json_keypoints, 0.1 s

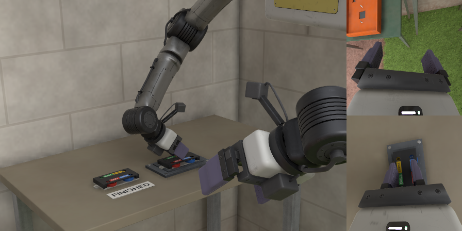R 193 -426 45, -71 -19 -68, -26 97 0, 32. L 396 279 264, 35 -68 -65, -92 -12 -37, 94. Base. Camera 728 868 566, -36 -89 -28, -92 38 -3
{"right": {"points": [278.2, -403.8, 126.8, 199.4, -451.2, 45.4, 186.2, -401.1, 45.5]}, "left": {"points": [354.2, 360.8, 341.0, 343.7, 272.6, 242.2, 448.5, 286.0, 284.8]}, "base": [0.0, 0.0, 0.000]}

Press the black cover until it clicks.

{"right": {"points": [274.7, -401.5, 110.2, 196.2, -448.5, 28.4, 182.9, -398.5, 28.7]}, "left": {"points": [353.3, 362.5, 341.1, 342.7, 274.5, 242.2, 447.6, 287.8, 284.8]}}
